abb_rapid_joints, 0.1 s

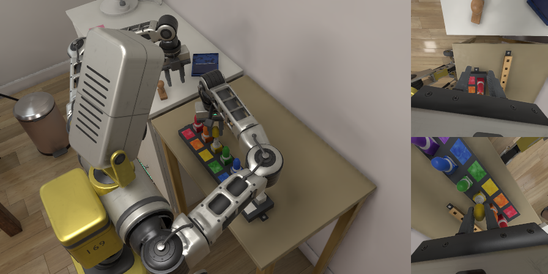R joints 93 -6 -83 78 -88 97 -156, 394 109 114, 0 0 -100, -86 50 0, 22. L joints 111 71 -93 107 101 -104 -67, 392 348 170, 0 0 -100, 97 -24 0, 37. Torso joints 353. Base. Camera 1 -517 962, 32 56 -76, 83 -55 -6
T_ROB_R: MoveAbsJ [93.3,-5.7,-83.0,77.9,-88.3,97.2,-155.8], vmax, fine, tool0;
T_ROB_R: g_MoveTo 22.5;
T_ROB_L: MoveAbsJ [110.9,71.4,-93.4,106.6,101.5,-103.9,-67.3], vmax, fine, tool0;
T_ROB_L: g_MoveTo 36.6;
Set_torso [353.1];
Set_base [0.0,0.0,0.0];

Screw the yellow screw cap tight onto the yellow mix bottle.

T_ROB_R: MoveAbsJ [93.0,-5.6,-83.3,78.2,-88.5,97.0,-155.6], vmax, fine, tool0;
T_ROB_R: g_MoveTo 0.0;
